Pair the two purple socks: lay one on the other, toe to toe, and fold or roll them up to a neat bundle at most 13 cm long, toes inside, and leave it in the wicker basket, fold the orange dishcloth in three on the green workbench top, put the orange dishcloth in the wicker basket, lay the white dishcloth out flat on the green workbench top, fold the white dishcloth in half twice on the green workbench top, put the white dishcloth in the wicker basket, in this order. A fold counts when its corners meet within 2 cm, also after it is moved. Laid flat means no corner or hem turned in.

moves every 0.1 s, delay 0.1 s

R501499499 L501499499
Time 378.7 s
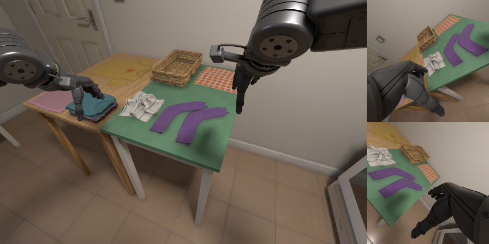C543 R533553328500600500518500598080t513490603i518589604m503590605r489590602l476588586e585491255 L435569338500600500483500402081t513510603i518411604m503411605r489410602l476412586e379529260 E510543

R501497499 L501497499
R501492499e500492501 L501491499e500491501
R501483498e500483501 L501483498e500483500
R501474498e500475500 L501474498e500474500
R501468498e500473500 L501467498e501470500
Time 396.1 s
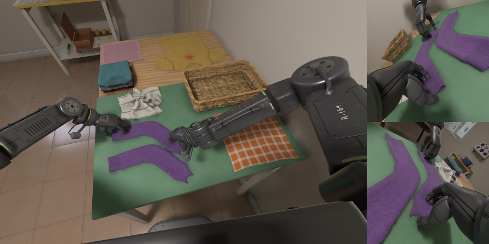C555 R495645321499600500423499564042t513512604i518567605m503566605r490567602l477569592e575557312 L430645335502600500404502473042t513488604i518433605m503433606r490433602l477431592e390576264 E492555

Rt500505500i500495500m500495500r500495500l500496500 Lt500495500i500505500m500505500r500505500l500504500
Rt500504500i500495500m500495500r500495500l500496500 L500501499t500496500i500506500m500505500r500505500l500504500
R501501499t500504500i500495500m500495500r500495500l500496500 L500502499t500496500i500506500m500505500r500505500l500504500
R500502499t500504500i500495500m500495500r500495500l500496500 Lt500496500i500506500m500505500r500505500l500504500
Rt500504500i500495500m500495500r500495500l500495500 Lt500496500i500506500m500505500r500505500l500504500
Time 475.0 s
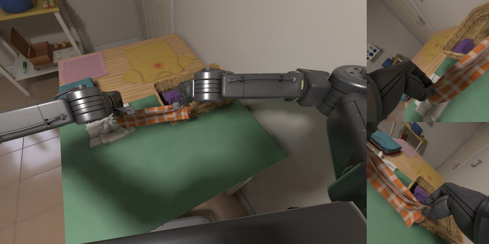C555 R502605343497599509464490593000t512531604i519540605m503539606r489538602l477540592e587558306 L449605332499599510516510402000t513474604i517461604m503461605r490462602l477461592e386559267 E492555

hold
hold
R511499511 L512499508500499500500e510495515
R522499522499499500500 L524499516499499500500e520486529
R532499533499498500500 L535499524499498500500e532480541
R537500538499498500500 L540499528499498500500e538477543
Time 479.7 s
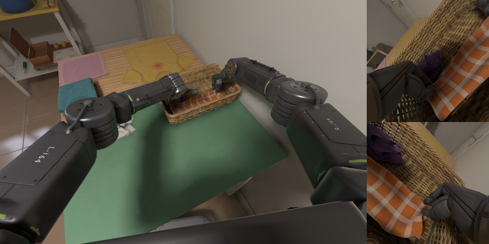C555 R541641394504599491456510589000t512531604i519543605m503543605r489543602l475545592e568570310 L491641372503599490526490404003t513474604i517460605m503457605r489456603l476456592e451571296 E492555

R497499501t500491501i499512500m501512500l501511499 L497499502i500483500m501488500r501492499l501489499
R497499501i499504500r500506500 L498499502i500490499m501494499r500494500l501495499
Rt500498500l501502499 L498499501t500501500i500497499
R498498499 L499499500
R499498498
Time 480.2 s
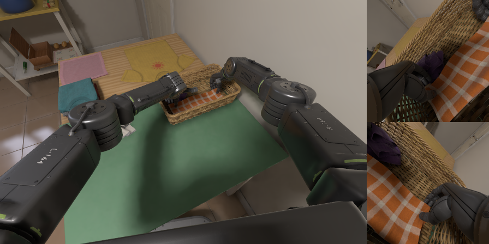C555 R540641396504599490456510589022t512522604i518557606m504557605r489557602l477558592e562571310 L490641374503599490526490404022t513478604i517443605m504443605r489444602l477442591e452573296 E492555

hold
hold
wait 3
R499487497t500497500i500504499m500503500r500504500l500503500 L499488498t500504500i500496500m500496500r500495500l500496500
R499475497t500493500i500507499m500507500r500507500l500507500 L499476498t500507500i500493500m500493500r500492500l500493500
R500459495i500506500 L500460496
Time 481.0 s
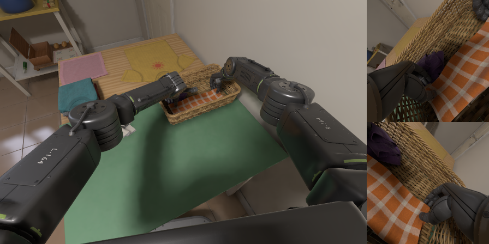C555 R540641396504599491456510589023t512521604i518557605m504558605r489558602l477559591e562571310 L490641374503599490526490404024t512479604i517442605m504442605r489443602l477441591e452573296 E492555

R500448492 L500449493
R495442487501499500500e536467499 L494442488500501500500
R485443481501496501500 L485443482502503500500e456471504
R469458472503491503500 L469458473504506501500e439471497
R454474465505487505500 L456475466506509501500e428477488
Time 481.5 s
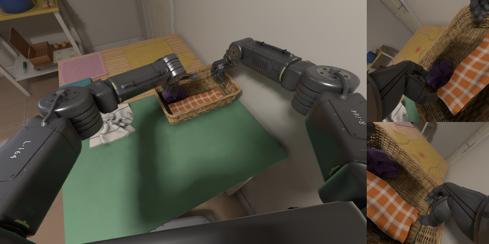C555 R538621393504600492455509589036t512515604i518563605m504564605r489564602l477566591e577559310 L489620371502600491525491404036t512485604i517436605m504436605r489436602l477435591e440564298 E492555

R444489461506484506500 L446490460507510501500e423486478
R440496460506483506500 L442497459508511501500e425494470
R439499460507482506500 L441500459508511501500e429498463
R438500460507482506500 L442501459508511501500
R438501461507483506500 L442501459508511500500
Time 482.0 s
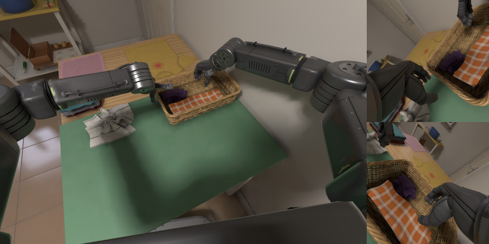C555 R517614379499600501437498577036t512515604i518563605m504564605r489564602l477566591e584557308 L469614357500600503512503401036t512485604i517436605m504436605r489436602l477435591e409557289 E492555

R439501462506483506500 L442502461508511501500
R439502464505483507500 L443504464508512500500
R438504465505482508500 L447505468508513500500
R438506467504482508500e472513507 L451506472508514499500
R438508468504482508500e468512507 L453507476508515498500
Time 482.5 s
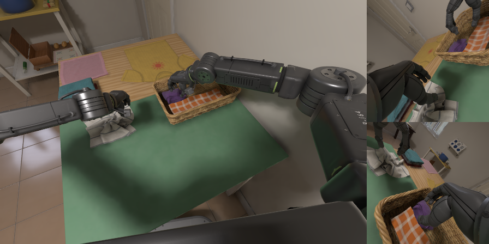C555 R491615365488599509420486558036t512515604i518563605m504564605r489564602l477566591e578561310 L445615342501599516495516401036t512485604i517436605m504436605r489436602l477435591e385558266 E492555

R439508470503482508500 L454508478508516498500
R439508471503483509500 L454508478508516498500
R439509471503483509500 L454509478508515498500
R439509471504483509500 L455509479508515498500
R441511472504482508500 L458511481508515497500
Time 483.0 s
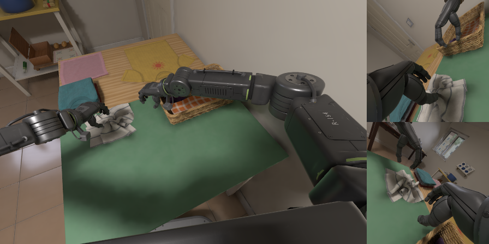C555 R464619352475596508410473535036t512515604i518563605m504564605r489564602l477566591e564567312 L426618333509596526473527408036t512485604i517436605m504436605r489436602l477435591e374555244 E492555

R446514475504483508500 L463514483508515497500
R459523480502488506500 L471522486506511498500
R473532486501493504500 L479530490
R487536492 L489535493501503500500
R495533496 L496534497
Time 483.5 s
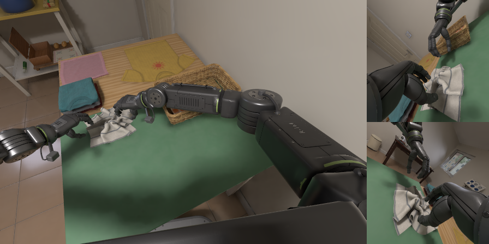C555 R443627343464593505408464515036t512515604i518563605m504564605r489564602l477566591e547578309 L411626327517593533458537417036t512485604i517436605m504436605r489436602l477435591e373552236 E492555

R500523498 L500523498
hold
hold
L501500499
hold
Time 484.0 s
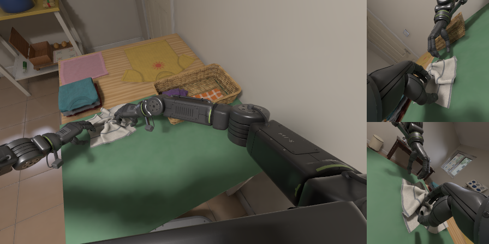C555 R442636342463593505408463514036t512515604i518563605m504564605r489564602l477566591e543584305 L409635326517593533457537418036t512485604i517436605m504436605r489436602l477435591e374557238 E492555

hold
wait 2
R502499500 L503498500
L504498500
R502499500
hold
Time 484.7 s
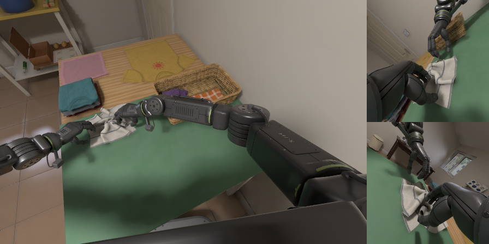C555 R442636342464593505408463514036t512515604i518563605m504564605r489564602l477566591e543585305 L409635327517593533457537418036t512485604i517436605m504436605r489436602l477435591e374557238 E492555

hold
R501500499 L502501500
R501506499 L503507500
R500512498501500501500 L504515501501499500500
R500516498 L503519501
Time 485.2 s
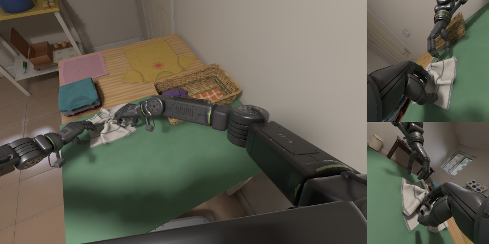C555 R442637342464593505408463514036t512515604i518563605m504564605r489564602l477566591e542585305 L410637327517593533457537418036t512485604i517436605m504436605r489436602l477435591e374558238 E492555

R500516498 L503519501
R501515499 L502515500
R502511498 L502511498
R507507494500500499500e504500501 L501506494499500501500
R512503489500501498500 L500502489
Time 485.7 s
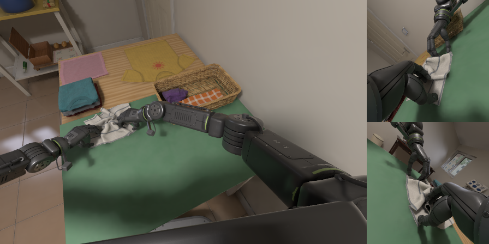C555 R442643342463593506408462513035t512516604i518563605m504564605r489564602l477566591e540590301 L411643327517593534458538418036t512484604i517436605m504436605r489436602l477435591e375564240 E492555

R517502485500502498500 L499502485498500502500
R520501483499503498500t501496501 L499501483
R521501481499503498500t501495501 L498501482498500501500t501504500
R521501480499502497500t502494501 L498501481497500501500t501505501
R519502481498501494500t502493501 L499501483494500503500
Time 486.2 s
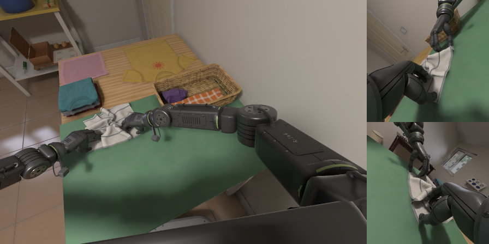C555 R448644337466594507408465517032t512519604i518563605m504564605r489564602l477566591e548585305 L410644321516594531457535417033t513482604i517436605m504436605r489436602l477435591e374563236 E492555

R516502483497501490500t502492501 L500502485491500505500t500506501
R512504487496501485500t501491501 L502504488487500507500
R508504490496501482500t501490501 L503505491483500508500t500507501
R504505493496501479500t501490501 L502505494481500509500
R502506496496500479500t501490501 L500505496481500510500t502509501
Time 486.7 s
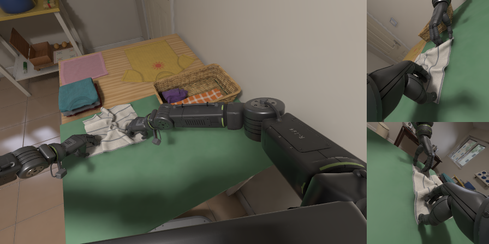C555 R454645332483598504403483519034t512517604i518563605m504564605r489564602l477566591e552582308 L410645316508598516455518412033t511482604i517436605m504436605r489436602l477435591e373558237 E492555

R502505498497500485500 L498504497486500508500e506477531
R502504498t502491500 L498503497t502510501e505485521
Lt502509501e503493511
hold
Rt500498500i500499500r500499500l500498500 Lt501505500
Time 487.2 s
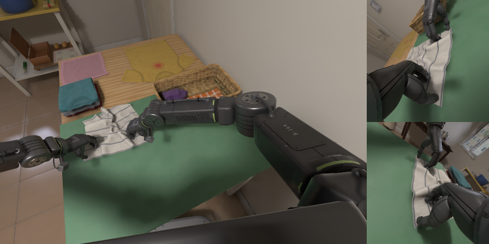C555 R454646330499600500402499519040t513511604i518563605m504564605r489564602l477566591e546578309 L409646315500600501454501411039t513487605i517436605m504436605r489436602l477435591e375549248 E492555

Rt500507500i500496500m500499500r500494500l500494500
Rt500512499i500495499m500498500 Lt501503500
Lt500502500
Ri500497499m500498500r500498500l500497500 Lt500503500
Ri500498500m500498500r500498500l500497500 Lt500496500i500502500m500501500r500506500l500505500
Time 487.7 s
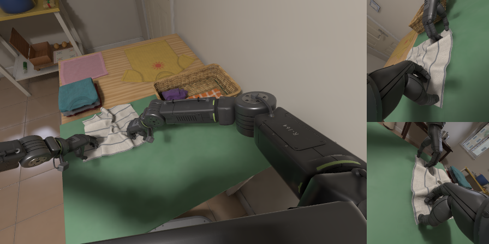C555 R454646330499600500402499519029t513519604i518558605m504562605r489558602l477560591e546578309 L409646315500600500454500411040t513489605i517436605m504436605r489436602l477435591e375549248 E492555

Rt500502500r500497500 Lt500490499i500504500m500502500
Rt500500501l500498500
Rm500499500r500498500l500498500 Lt500490499i500504500m500503500l500502500
Rr500498500 Lm500503500r500503500l500503500
Rm500499500l500498500 Lt500497500r500503500l500504500
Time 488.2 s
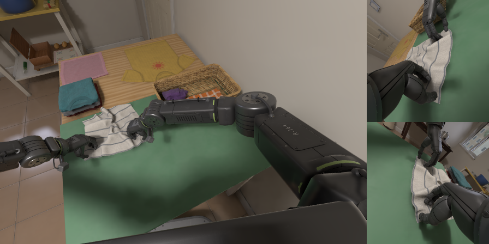C555 R454646331499600500402499519026t513520604i518557605m504560605r489555602l477556591e546578309 L409646315500600500454500411028t513481604i517440605m504439605r489441602l477440591e375549248 E492555

Rm500499500r500498500 Lt500499500m500502500r500504500
Rt500499500 Lm500502500l500503500
Rt500502500i500498500m500498500l500499500 Lt500498500i500502500m500502500r500502500
Rt501508499i500495500m500497500 Lt501492498i500505499m500504499
Rt501515496i500492498m500495499 L500502499t501484496i500509498m500505499r500501500l500501500
Rt502518495i500490498m500494499r500499500l500498500 Lt501484496i500509498m500505499r500502500l500502500
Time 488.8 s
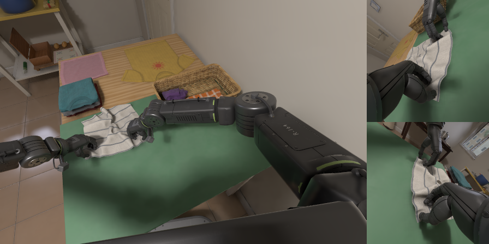C555 R454646331499600500402499519020t513523604i518554605m504557605r489553602l477554591e546578309 L409646315500600501454501411019t513475603i517444605m504443605r489446602l476444591e375549248 E492555

R501502499t501514495i500492498m500494499r500497500l500497500 Lt501488496i500507498m500505499r500503500l500503500
Ri500494499 L500501499t501493498i500505499m500504500r500504500l500504500
R502502499t500506498i500495499m500497500r500496500l500497500 Li500504499m500504500
Ri499494499 L501502499t500496499i500505499r500503500l501503500
Rt501507498i499494498m500497500r500497500l500497500 Lt500495499i500506499m500503500r500503500
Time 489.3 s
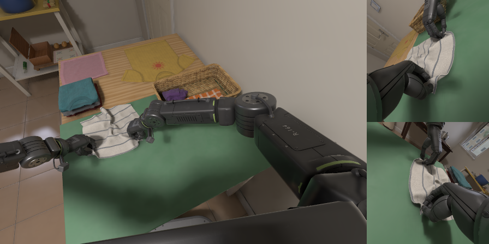C555 R454646330499600500402499519000t514536600i518547604m504550604r489549602l476551591e546578309 L409646315500600501454501411000t514463600i517451603m504450604r489450602l476449591e375549248 E492555

Rt501508498i499493498 Lt500494498l500502500
Rm500497499r500498500l501497500 Lt500493498i500507499m500503500r500502500l500502500
Rt501509497i500492497r500498500 L500503499t500492497i500507498m500503499r500502500l500503500
Ri500491497m500497499r500498500l500498500 Li500508498m500503499r500502500
Lt501491497m500504499r500502500l500502500
Rt501509496m500498500r500499500l500499500
Rt501510496m500498500r500499500l500499500 Lt500490496i499508497r500501500l500501500
Ri499490497 Lt500489496i499509497m500503499r500502500l500502500
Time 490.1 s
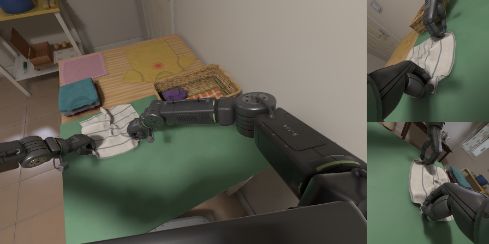C555 R454646331499600500402499519000t513536602i517547605m504547604r489544602l477546591e546578309 L409646315500600501455501411000t514464602i518452604m504454604r489455602l477454592e375549248 E492555

Rr500499500l500499500
Rt501511496m500498500r500499500 Lm500503499
Ri500490496m500497499r500498500l500499500
R501501501t501510497i500491497m500498500 L500501500t500491496i500509497
R500492503t501508497l500499500 L498492502t500493497i500508497
R498482506i500492498r500499500l500499500 L497481506t500494498i500507498m500502499e500485501
R497471509t501507498r500499500l500498500e498490504 L496471509r500501500e499482497
R497469507e499485506 L497469508t500495499i499506498m500501500l500501500e498485494
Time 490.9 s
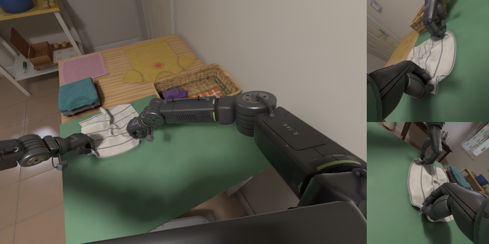C555 R454644331499600500402499519000t513536602i518546605m504545604r489542602l476544592e546577309 L408644316500600501454501411000t514464602i518452605m503454604r489457602l477455592e375547248 E492555

R499478504t501507498r500499500e499489505 L499478504
Rr500499500l501499500 Lm500502500
Li500507498r500501500l500501500
Rt501506498r500499500 Lt500495498
hold
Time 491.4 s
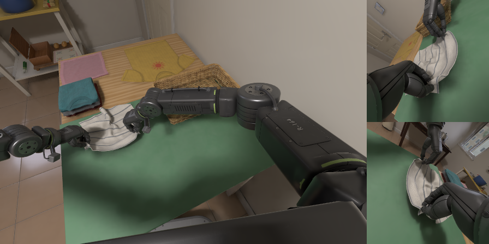C555 R453636334499600500402499519000t513536603i518546606m504545604r489541602l477542592e546573311 L407636318500600501454501411000t514464603i517452605m503455605r489458603l477456592e375543246 E492555

R501499499 Ll500501500
hold
hold
L502499498
hold
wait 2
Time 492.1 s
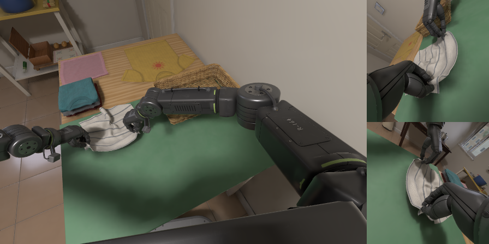C555 R453636334499600500402499519000t513536603i518546606m504545604r489540602l477542592e546573311 L407636318500600501454501411000t514465603i518453605m503455605r489459603l477458592e375543246 E492555

R499487507502506502500 L500488505503495499500e497505491
R496475516503512505500t500505498 L497475512506490498500e494510481
R494463523504517508500e502494503 L495464517509486498500t499495498e494513474
R494460525505518509500e503489504 L493460518510485498500i499506498e495512476
R493459526505519510500i499493498m500499500e502489503 L493459519510484498500
R493459527505519510500 L493459520510484498500
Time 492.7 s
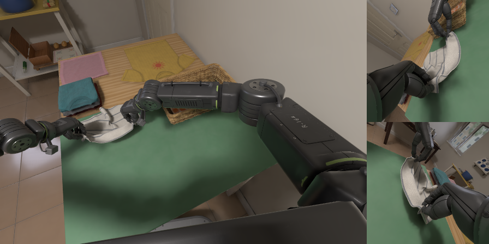C555 R451626340493600505407492535000t513536603i518546606m504545604r489540602l477542592e547570312 L406626323502600509467509406000t514465603i518453605m503455605r489459603l477458592e373547238 E492555

R493459527505519510500 L494458521510484498500
R493459527505519509500l500499500 L494459520511484498500
R493459526505519509500m500499500 L494459520511484498500t500496499
R493459526506518509500 L494459521511484498500
R493457527506514509500 L493457523511488498500
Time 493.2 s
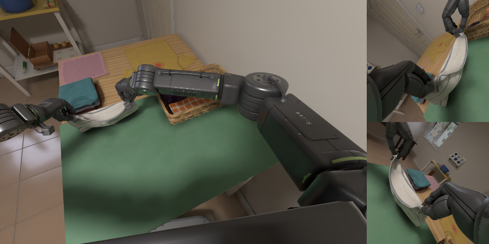C555 R447609352482597515422477558000t513535603i518545606m504545604r489540602l477541592e546567313 L403609332501597524490524403000t514465603i517453605m503455605r489459603l477458592e372547234 E492555

R494455530507509509500r500499500 L493455526511492499500r500501500
R495455530507504508500e492482503 L493455527510497500500t500495498
R495458529507502507500e490481503 L493457527510499500500
R496462526507501507500e491481503 L493461524509500500500
R496466522506500506500e492486501 L494465522508500500500
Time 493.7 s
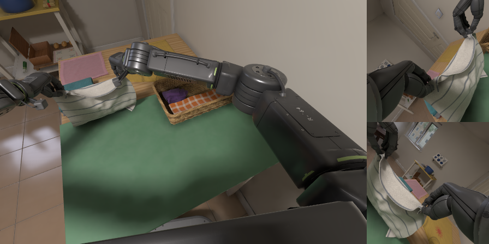C555 R444591365473593526433462565000t512535603i518545606m504544605r489539602l477541592e543561314 L399591344499593538501538407000t514465603i517453606m503455605r489459603l477458592e372545237 E492555

R497470518505500505500 L495470518507500500500
R498475515504500504500 L497475515506500500500
R499483510 L499483509
L500491504
hold
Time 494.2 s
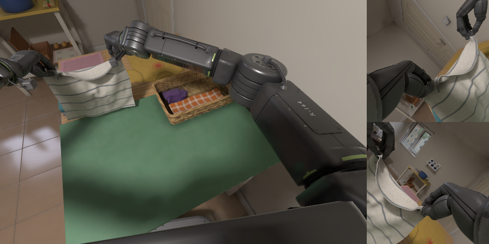C555 R442579374467589532436454562000t512535603i518545606m504544604r489539602l477541592e540556314 L397579352500589546501546411000t514465603i517453606m503455605r489460603l477458592e373543240 E492555

hold
R502499499
hold
hold
hold
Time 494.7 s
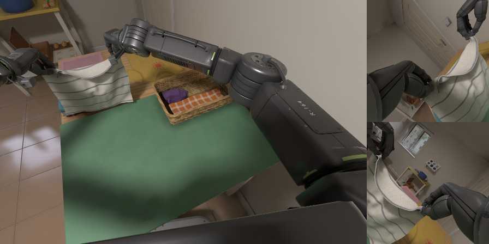C555 R442578374467589533437454562000t512535603i518545606m504544604r489539602l477541592e540556314 L397578352500588547501547412000t514465603i517453606m503455605r489460603l477458592e373543240 E492555

hold
hold
hold
hold
hold
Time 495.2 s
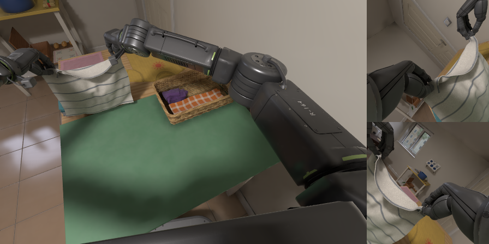C555 R442578374467589533437454562000t512535603i518545606m504544604r489539602l477541592e540556314 L397578352500588547501547412000t514465603i517453606m503455605r489460603l477458592e373543240 E492555

R501514500498500498500 L501513500497499501500
R502528499495499495500 L501528500493500501500
R505539491492498492500 L505539492488501501500
R510540480491496490500 L510540482486502500500
R515538470490495489500 L516538471485503501500e500501498
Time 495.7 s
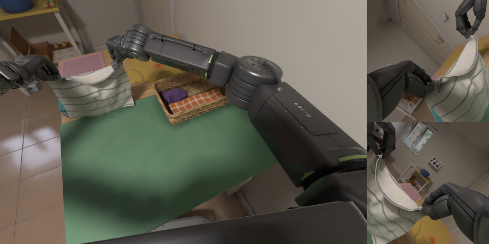C555 R442586374471591528434459563000t512535603i518545606m504544604r489539602l477541592e538558314 L397586352499591541501541409000t514465603i517453606m503455605r489460603l477458592e374544242 E492555

R518537465490495489500 L518536466485504501500e500500496
R518536463490495489500 L519536464485504501500
R517537464490495489500e511507500 L519537465485504500500
R517537464490495488500 L518537465485504500500
R517537465490495488500 L518537465485504500500
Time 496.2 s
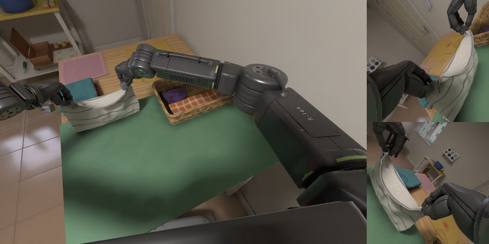C555 R449603360484598514425479563000t512535603i518545606m504544604r489539602l477541592e544562314 L403603339500598520496520402000t514465603i517453606m503455605r489460603l477458592e373545240 E492555

R517536464490495488500 L519536464484504501500
R518536463490495487500 L520536464483504502500
R518535462490495486500 L520535464483504502500
R517535463490495485500 L520535464482504502500
R517535463490495485500 L519535464482503502500
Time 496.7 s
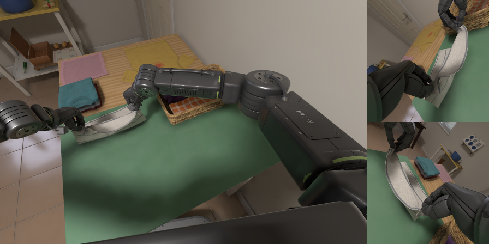C555 R456619345502600499419502558000t512535603i518545606m504544604r489539602l477541592e547566313 L411619323499600497490497401000t514465603i517453605m503455605r489460603l477458592e373547240 E492555

R517535463490495485500e493507498 L520535464482503502500e504503518
R517534463490495485500 L519534465483504502500
R516532466491496486500 L518532467484504502500
R513528471494496491500 L515528472
R511524478497497497500 L512524478496502501500
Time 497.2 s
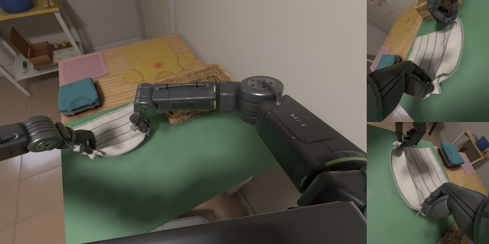C555 R464633329524596486418528551000t512535603i518545606m504544604r489539602l477541592e545569312 L418633308495596472485472405000t514465603i517453605m503455605r489460603l477458592e375548246 E492555

R508519486503498506500 L507519485506501499500e498514490
R506516492507500513500 L504515491514501498500
R505513495510500517500 L501513494520500496500
R505512496511500519500 L501511495522500496500
R504512496511500520500 L501511495523500496500
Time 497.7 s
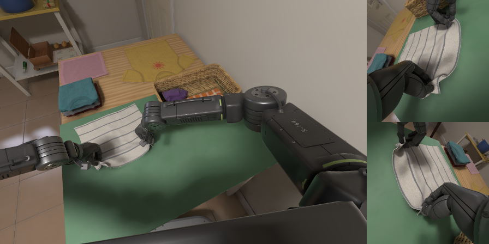C555 R466642324517598491415519550000t512535603i518545606m504544604r489539602l477541592e552576310 L421642302496598481483480403000t514465603i517453605m503455605r489460603l477458592e374554243 E492555

R504511496510500519500 L502510494521501496500
R504507496507500513500 L502507495515501497500
R503504497504500507500
hold
L500500500501500500500
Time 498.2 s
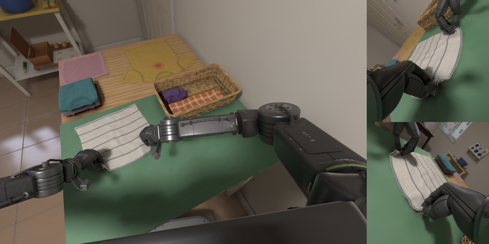C555 R467646323494600503414494550000t512535603i518545606m504544604r489539602l477541592e562584305 L421646301501600506483506402000t514465603i517453606m503455605r489460603l477458592e373558235 E492555

R501501500500500500500 L500500500
hold
hold
R503501499t501503499i499496498m500502500r500502500l499502501 L499500497t500498499i500504498m500499500r500498500l500498501
R505501498t501494501i500505500m500509501r500508500l498508501 L499500495t499507501i500496500m500492501r500489501l498492501
R507501497t500484502i500515500m500515501r498523502l498518501 L498500493t499516502i500487500m500485501r500481500l499483501
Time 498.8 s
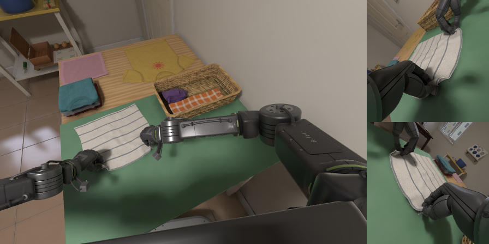C555 R467646323493600504414492550000t512535603i518545606m504544604r489540602l477542592e563584305 L421646301501600507483507402000t514465603i518453605m503455605r489459603l476457592e373558234 E492555

R508500497t501480502i500517500m500515501r499523501l500519500 L498499493t499519502i500484500m500483501r499479500l500481500
R508500497t500479501i500516499m500516500r501515499 L498499492t499520501m500488500r501487499l501485499
R508501497t500482500i500507499m500509500r502507498l501508499 L498500493t500517500r501493499l502493499
R507502497t500485499m500504500l501505499 L499501493t500514500l501496499
R507502497t500488499 L499501494t500510500
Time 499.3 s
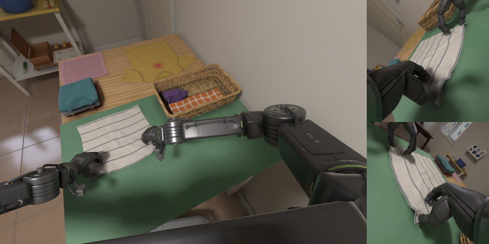C555 R469645322493600504414492550035t513516604i518564605m504565605r490563602l476563592e565584305 L420645298501600507483507402035t513485604i518437605m503437605r490437602l477436592e372557231 E492555

R507501497t500491500m500499500 L499500493
R507501498 L499500494
R506501498t500496501 L499500494t500503500
R506501498t500498501 L499500495t500501501
R505501498t500499501 L499500495t500500501
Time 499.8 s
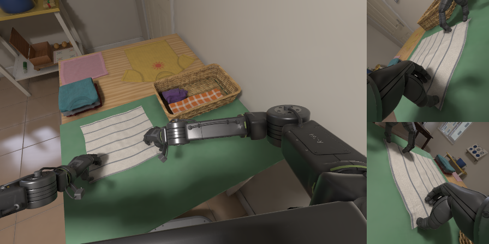C555 R471645321494600504414493550042t513510604i518564605m504564605r490564602l477565592e567584304 L420645296501600507483507402041t513490604i518436605m503437605r490436602l477434592e372557229 E492555

R505501498t500500501e503497501 L499500496t500499501
Rt499500501
Rt499500501 Lt499500500
hold
R502502500
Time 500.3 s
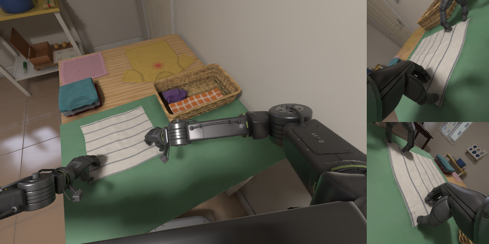C555 R472645321494600504414493550038t513514605i518564605m504564605r490564602l477565592e568584305 L419645295501600507483507402037t513486604i518436605m503437605r490436602l477434592e372556228 E492555

Rt499499500
Lt499501500
R502497501t499500500 L500496501
R501489503 L499488502t498501500
R498482510500504500500 L496481509500496500500t498500500
R492480518499511499500t500501500 L493479517499488500500t500499500
R487482527499518498500 L489482527498481500500
R483486533498524498500 L485486534498476500500t501499500
